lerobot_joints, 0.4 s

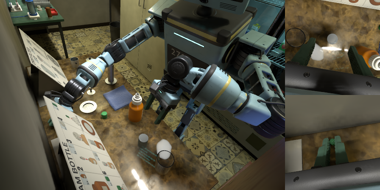R joints 80 15 -60 41 -150 47 39, 765 -241 850, 67 -7 -74, -11 -99 0, 11. L joints 103 38 -76 115 -107 91 60, 491 130 1053, 34 -9 -94, -25 -97 0, 68. Torso joints 467. Base. Camera 840 368 1524, -56 -48 -67, -72 69 11
{"right_j1.pos": 79.6, "right_j2.pos": 15.0, "right_j3.pos": -59.8, "right_j4.pos": 41.5, "right_j5.pos": -149.5, "right_j6.pos": 46.6, "right_j7.pos": 39.0, "right_grip.pos": 10, "left_j1.pos": 103.4, "left_j2.pos": 38.1, "left_j3.pos": -76.5, "left_j4.pos": 114.8, "left_j5.pos": -107.2, "left_j6.pos": 91.1, "left_j7.pos": 59.6, "left_grip.pos": 62, "t1.pos": 467.5, "forward.pos": 0.0, "left.pos": 0.0, "turn_left.pos": 0.0}

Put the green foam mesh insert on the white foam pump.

{"right_j1.pos": 75.8, "right_j2.pos": 24.7, "right_j3.pos": -59.8, "right_j4.pos": 67.0, "right_j5.pos": -151.9, "right_j6.pos": 59.1, "right_j7.pos": 46.3, "right_grip.pos": 8, "left_j1.pos": 104.2, "left_j2.pos": 38.0, "left_j3.pos": -76.3, "left_j4.pos": 109.8, "left_j5.pos": -113.0, "left_j6.pos": 89.7, "left_j7.pos": 61.2, "left_grip.pos": 62, "t1.pos": 467.6, "forward.pos": -0.1, "left.pos": 0.1, "turn_left.pos": 0.0}
